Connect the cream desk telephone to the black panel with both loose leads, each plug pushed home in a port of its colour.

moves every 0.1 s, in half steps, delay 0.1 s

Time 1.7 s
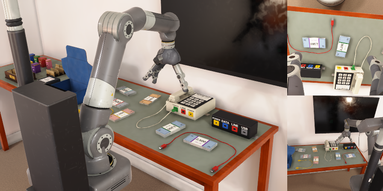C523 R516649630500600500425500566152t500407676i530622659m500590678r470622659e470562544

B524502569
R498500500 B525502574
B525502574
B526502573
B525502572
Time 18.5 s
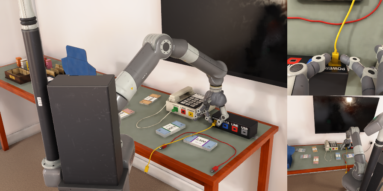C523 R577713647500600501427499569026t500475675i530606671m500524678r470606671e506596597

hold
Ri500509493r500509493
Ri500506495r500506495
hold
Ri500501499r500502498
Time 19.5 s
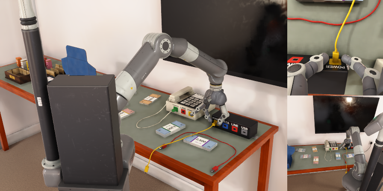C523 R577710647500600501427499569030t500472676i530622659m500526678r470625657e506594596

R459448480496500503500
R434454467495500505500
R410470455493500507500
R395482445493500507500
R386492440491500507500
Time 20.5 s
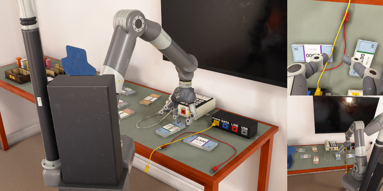C523 R528697621491599491428500569030t500472676i530622659m500526678r470625657e475564577

R403502450491500507500
R423500461495500507500
R450500475495500505500
R474500486
hold
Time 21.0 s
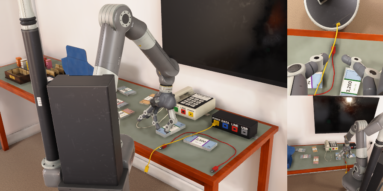C523 R507697610487598486427500569030t500472676i530622659m500526678r470625657e468560570

R498500498
hold
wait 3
R500500502
hold
hold
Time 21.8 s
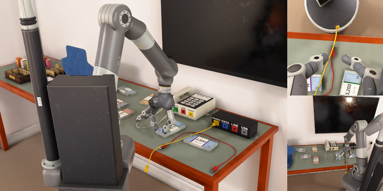C523 R506697610486598485427500569030t500472676i530622659m500526678r470625657e468560570

hold
R493506493504502497500
R488516486507504495500
R483526478513506490500
R478536473514508486500
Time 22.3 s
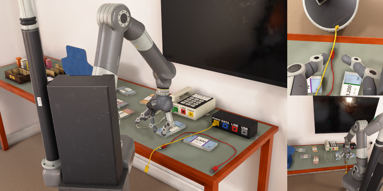C523 R505700608489599489429500570030t500472676i530622659m500526678r470625657e467559569

R475546471514508486500
R478550477512506488500
R487550484509504491500
R492546489505502493500
R495536495
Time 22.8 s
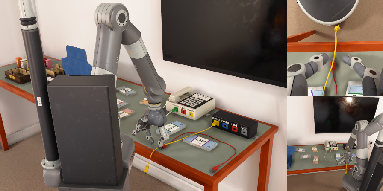C523 R500713602499600500433500575030t500472676i530622659m500526678r470625657e465558566

R498528500
R500518500
R500510500
hold
hold
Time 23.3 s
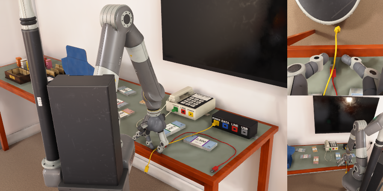C523 R499719602500600500433500574030t500472676i530622659m500526678r470625657e469560572

hold
R500502500t500504500i500503497m500496500
hold
R500502500t500504500
Rt500504500i500503497m500496500
Rt500504500m500496500
Rt500505500m500496500
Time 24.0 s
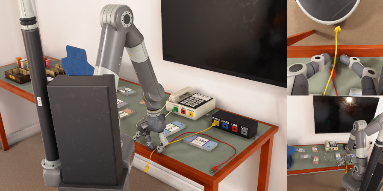C523 R499719602500600500433500574023t500475676i530621660m500522678r470625657e469560572

Rm500496500
Rt500505500m500496500
Rt500505500m500496500
Rt500505500m500496500
Rt500505500m500496500
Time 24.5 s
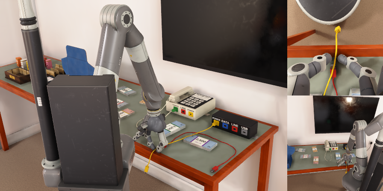C523 R499719602500600500433500574011t500481676i530621661m500515678r470625657e469560572

Rt500505500m500496500
Rt500505500m500496500
Rt500505500m500496500
Rt500505500m500496500
Rt500506500m500495500
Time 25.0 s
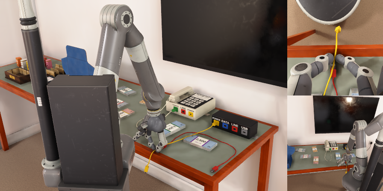C523 R499719602501600500433500574002t500485676i530621661m500511678r470625657e469560572

Rm500495500
Rt500507499m500494499
Rt500508497i500503497m500491496r500499501
Rt500515493i500500499m500480490r500494505
Rt500522489i500496503m500470483r500493506
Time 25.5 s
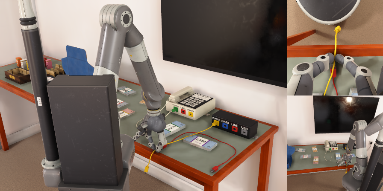C523 R500718602501600500433501575001t500486678i530621661m500510679r470625657e468560572

Rt500523489i500494505m500468483r500493506
Ri500495504r500492506
Ri500496503r500492506
Rr500492506
Ri500497502r500492505
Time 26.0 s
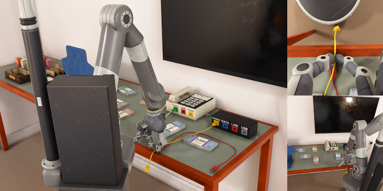C523 R500719602501600500433501575000t500486677i530612668m500509679r470614666e468560572

Rr500492505
R498504500t500522489m500469483r500495503
R498496500t500514493i500504497m500480489r500503498
R500486502t500498497i500509493m500500496r500513491
R507474505t500487499i500513490m500514499r500519486
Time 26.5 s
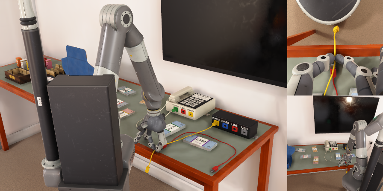C523 R499718602500600500433500574000t500486677i530609669m500509679r470605671e468560572

R518466509500502500500t500485499i500513489m500517500r500514489
R537468521500504500500t500486500m500517501r500509493
R557476530500506500500t500493501m500508501
R572486538500508500500t500498500i500503497m500502500
R579494539500510500500i500503497m500499500
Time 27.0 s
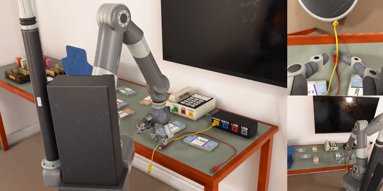C523 R509710607500600500436500577032t500472676i530621661m500527678r470624657e469560570

R570502536500508500500
R555504530500506500500i500503497
R537504519500504500500i500503497
R522502511i500503497
Ri500503497
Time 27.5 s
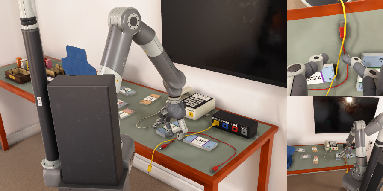C523 R524710615499600500441500581031t500472676i530619662m500526678r470625657e476564577

Ri500503497
Ri500503497
R500500500
R498500500
R484500500
